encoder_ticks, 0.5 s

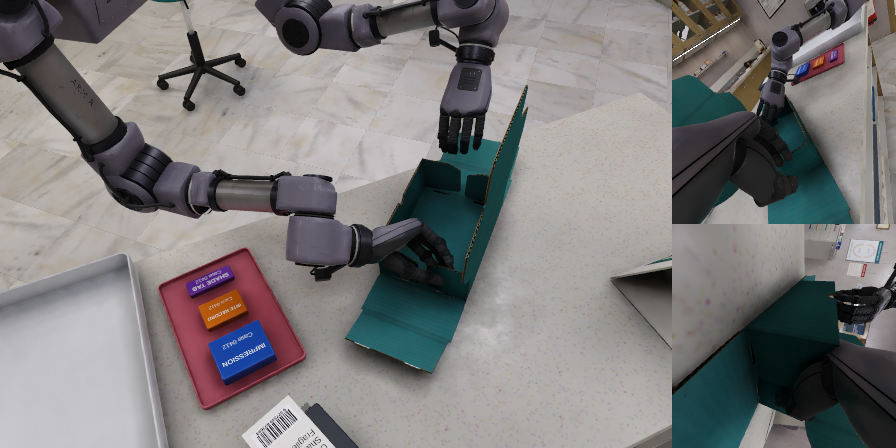R joints 8 -5 93 34 -45 -114, 616 -176 800, 85 -19 -48, 21 98 -1, 0, tips 12 40 124, 21 52 125, 5 52 125, -11 51 121, -29 49 110. L joints 40 -8 70 37 -104 -79, 587 82 865, 4 -9 -99, 7 99 -9, 20, tips 15 -29 124, 22 -65 125, 5 -65 125, -12 -65 122, -32 -66 109. Torso joints 430. Base. Camera 649 -668 1487, -25 61 -75, 95 31 -6
2138,1996,3110,2438,1542,746,0,12,40,124,21,52,125,5,52,125,-11,51,121,-29,49,110,2504,1958,2847,2471,870,1154,20,15,-29,124,22,-65,125,5,-65,125,-12,-65,122,-32,-66,109,430,0,0,2048

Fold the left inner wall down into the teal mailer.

2127,2002,3105,2471,1565,705,0,18,69,109,20,36,117,5,44,121,-11,47,119,-29,49,110,2534,2053,2804,2507,909,1217,61,15,-7,124,24,-86,125,5,-87,125,-14,-86,122,-36,-87,110,429,0,0,2048
